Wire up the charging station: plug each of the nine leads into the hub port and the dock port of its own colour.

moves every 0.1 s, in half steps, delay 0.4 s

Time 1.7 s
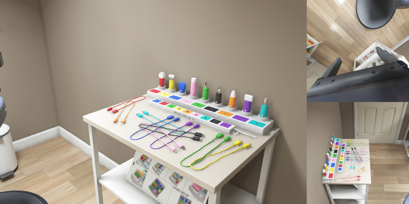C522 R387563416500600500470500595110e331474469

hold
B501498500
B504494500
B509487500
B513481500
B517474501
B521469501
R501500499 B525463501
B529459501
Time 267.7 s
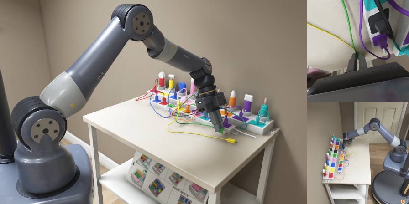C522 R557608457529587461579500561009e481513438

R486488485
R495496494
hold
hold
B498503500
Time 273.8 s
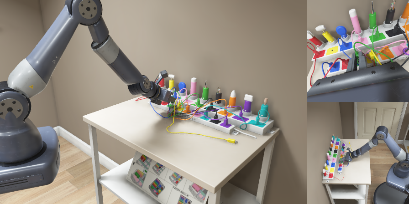C522 R521605524561548563571500430009e444508464

R500510503501500499500
R499508501
R494502500
R489498500
R487498501
R490498501
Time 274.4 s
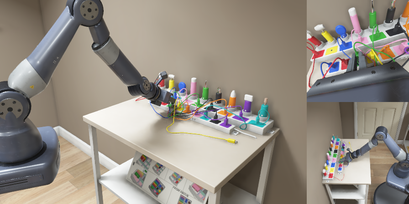C522 R521607524562547563571500430009e445509464

R494498500
R500498497
R504498496
hold
hold
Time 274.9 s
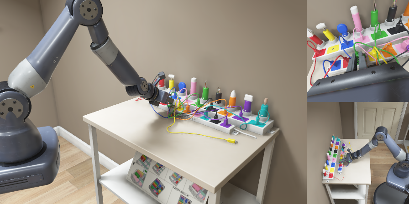C522 R519607525562547563571500430009e444508465

hold
R499500499
R499504499
R499510499
R499516499
R499520499
R499526499
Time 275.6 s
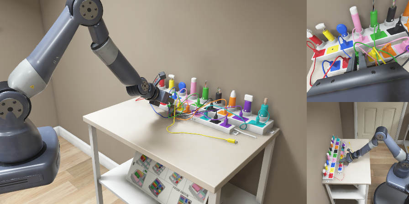C522 R519607525562547563571500430009e445509465

R499530499
R500528500
hold
hold
R500514500
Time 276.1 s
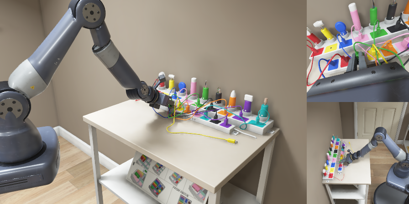C522 R519609524563545563571500430009e447511466

R500500500495502507512
R499498499
R500496500499500501500
hold
hold
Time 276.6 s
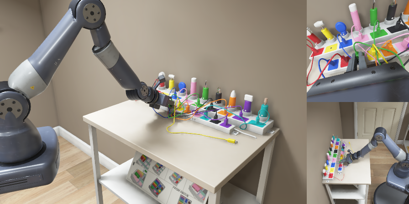C522 R519610524562547563571500430011e446511466

hold
R481484482
R467472468
R471470469500498500500
R486476483499494501500
R495470486496484504500
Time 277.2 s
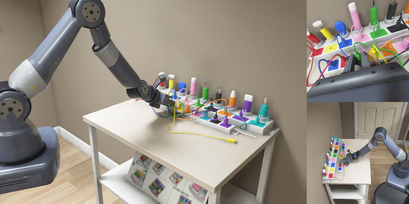C522 R518609523562547562571500430021e445509465

R498462483493476507500
R502458482491474508497
R509462481490474507500
R514464479488472508500
R518468472486470508500
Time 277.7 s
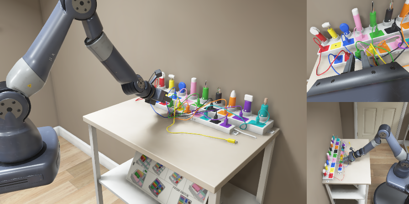C522 R514601518556550566577500436021e440502457

R525470466484466506500
R530478461483464508500
R531484457480466508500
R533488456479466506500
R533492456479466503500
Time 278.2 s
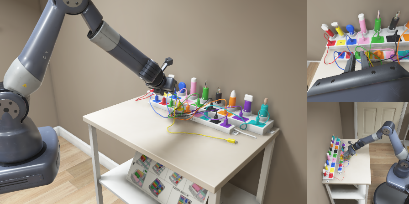C522 R518592512534561572591499458018e441500449

R533496456477468502500
R533496459477470502500
R534496457476470501500
R534498457475470499500
R533498459473470498500
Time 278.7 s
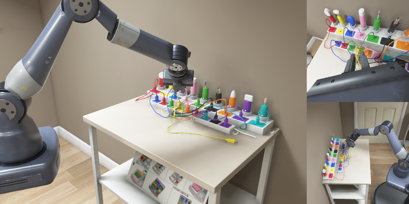C522 R527588501508576565599500489018e450507446

R533498456472470496500
R533498459472472493500
R534498457473474492500
R533500459472474490500
R533500456474474489500
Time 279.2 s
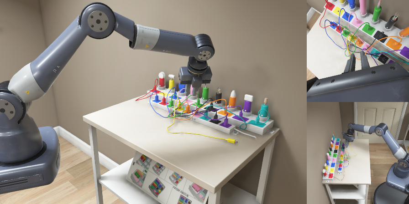C522 R536588490492589545599500517018e461519447

R533500459472474488500
R534500457474474486500
R533502459472474485500
R533502456474476483500
R533504459474476481500
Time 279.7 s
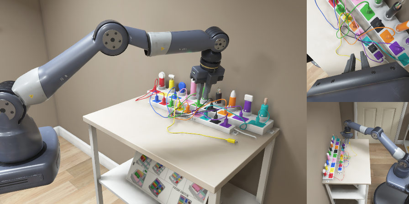C522 R546588477493599515590500543018e468531449

R534506457474476481500
R533510459475476479500
R533516459477476478500
R528520463478476477500
R527528464477476475500
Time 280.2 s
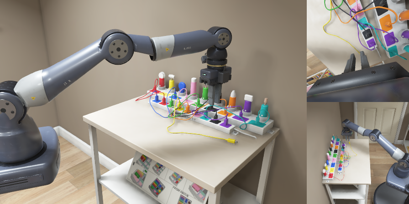C522 R555589467506600493580500561018e469534451

R521536470478478474500
R516542477481478474500
R510546485481478474500
R507546490483478472500
R502536496487482477500
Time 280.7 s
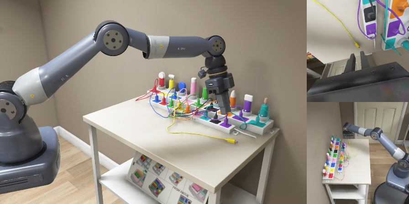C522 R563595456530592475564500577018e465526451

R499522499491488484500
R497510500496492490500
hold
hold
hold
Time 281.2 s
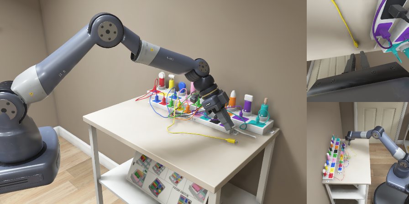C522 R566607453555578469548500587018e462522452

R499500499
hold
hold
hold
R506520495
R510540490499500499500
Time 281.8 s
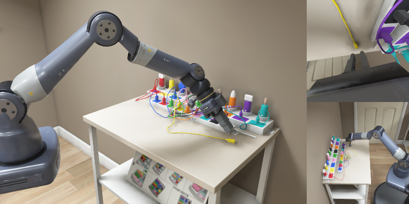C522 R566608453557576470547500588018e462522452

R507544490
R502528496
R499516499500500500500
R497512500
hold
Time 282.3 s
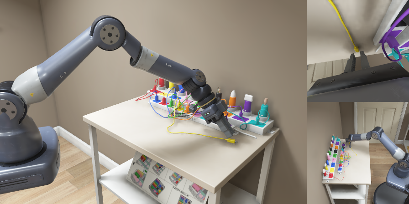C522 R568615452557576469547500588018e465526452

hold
R500498500500500500482
hold
R499498499
hold
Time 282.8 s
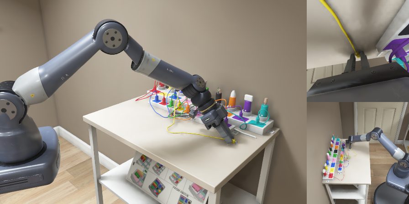C522 R567617452557576469547500588018e466527452

hold
R499492499
R499486499
R499476499
R499472499
R500480500
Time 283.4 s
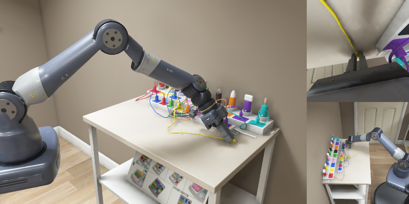C522 R568617452557576469547500588011e466527452

R500492500
hold
hold
R497478500501502501500
R496456501504504504500
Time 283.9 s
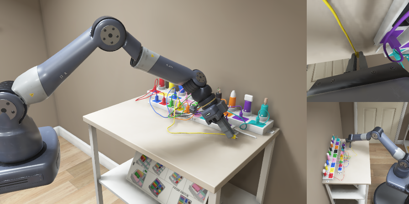C522 R568612452557576469547500588011e464525452

R487430512508510514500
R474418527513518523500
R454424548516520526500
R437444561519520526500
R428460570519520526500
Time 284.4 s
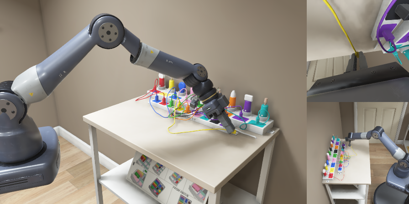C522 R566601454550581470552500585011e462522451

R422472572520522528500
R421482573522522526500
R421488573523522525500
R422494575525522524500
R422494578526522522500
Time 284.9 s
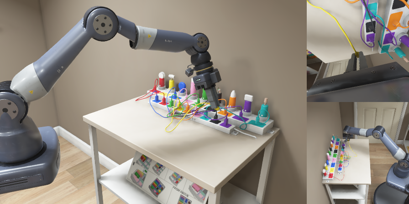C522 R550590470526594477566500575011e458518456

R422496578526522522500
R425498578526522522500
R426498582528522521500
R432498582528522518500
R436500587529520517500
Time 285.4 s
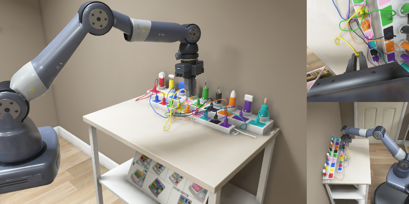C522 R530588491503600497579500561011e453514459

R441500590531520515500
R448500594532522514500
R457502597532522514500
R469504602532522514500
R483508603532522511500
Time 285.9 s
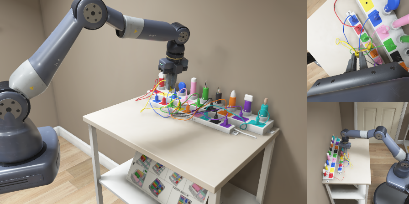C522 R512588514488596524589500545011e448510462

R500516603532522508500
R515526598534522507500
R527544584534520507500
R532558566532520505500
R524552535525518504500
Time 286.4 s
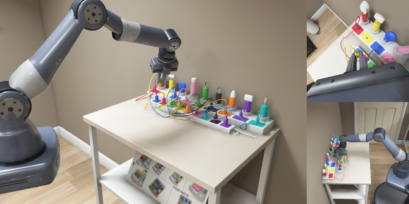C522 R506590545486582556597500525011e448513469

R512540513518514502500
R504520499510506499500
R501510499504502499500
R500502497
hold
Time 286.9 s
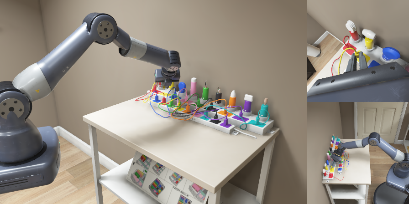C522 R512601557492567574599501511011e454524473

R499498499
hold
hold
hold
R500502500503500500500
R501506501506500500500
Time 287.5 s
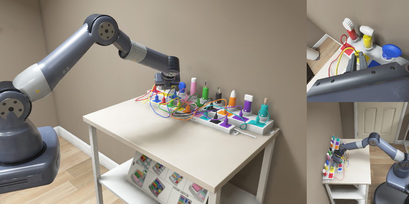C522 R512603557493565575600500510011e454525473

R501508499
R500508497
R497510497
R499512499
R497518497
R497524497
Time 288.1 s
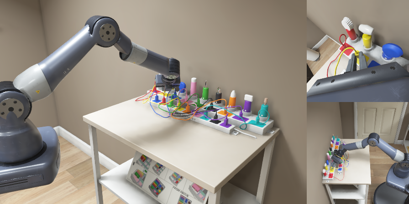C522 R513605558492564577600500510011e455526474

R497530497
R497536497
R499530499
hold
hold
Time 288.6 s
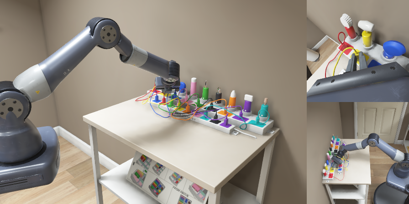C522 R512608558493562578600499510011e456528474

R499514499
R499500499494500500512
R499498499494500500500
R499496499
hold
hold
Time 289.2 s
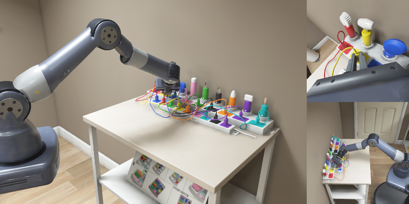C522 R513608558492562578599499510011e456528474

hold
hold
hold
R499480479
R501462460
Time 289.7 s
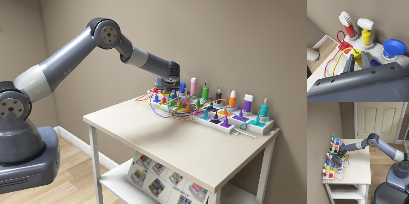C522 R513608558492563577599500510023e456528474

R503454459499500499500
R497456467494500500500
R477442464487500498500
R458430452480500499500
R437440438476500498500
R423466429473500498500
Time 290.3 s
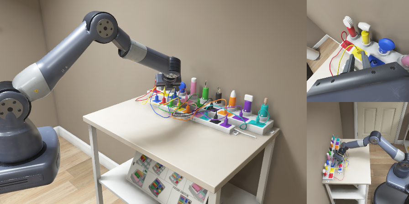C522 R513599550493565576600499510023e454520469

R418484426473500498500
R414492425473500498500
R415496423473498498500
R415498423473498498500
R414500425473500498500
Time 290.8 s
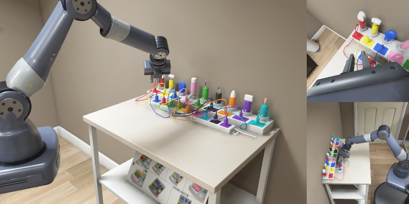C522 R494588532495581559600499509023e437501460

R414500425477500499500
R418504426494500500500
R423508432513498502500
R441510445518498502500
R465510465515500502500
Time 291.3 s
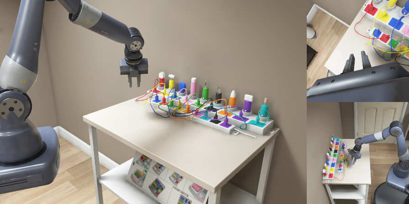C522 R471588513497591540600499509023e417488450

R482508484
hold
hold
hold
hold
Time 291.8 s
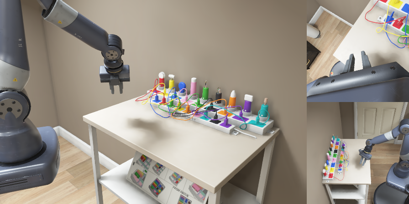C522 R460590502496586551600499510023e408484442

hold
hold
hold
hold
hold
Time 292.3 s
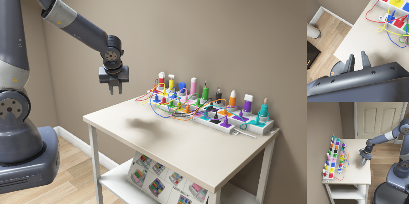C522 R460590503496586551600499510023e408484442

hold
hold
hold
hold
hold
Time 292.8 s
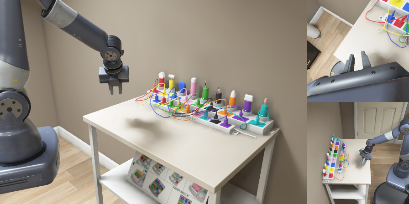C522 R460590503496586550600499510023e408484442

done
